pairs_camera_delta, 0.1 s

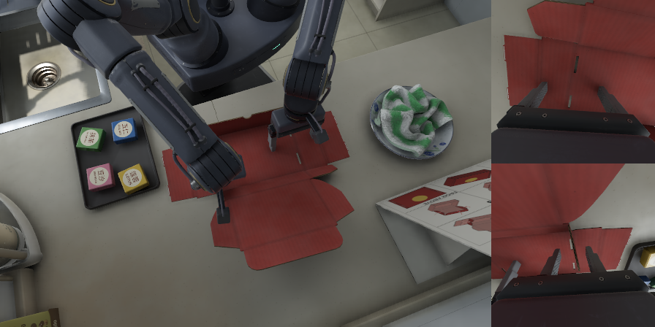R -65 28 746, -7 10 99, -97 24 -9, 48. L 120 -60 806, 3 44 90, -95 30 -12, 100. Base. Camera 748, 0 -35 -94

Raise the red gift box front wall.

R: position x=+1 y=-1 z=+0 | L: position x=+0 y=+3 z=+10 rotation rx=+0.1 ry=+0.1 rz=+0.3 | base forward=+0 left=+0 turn_left=+0.0
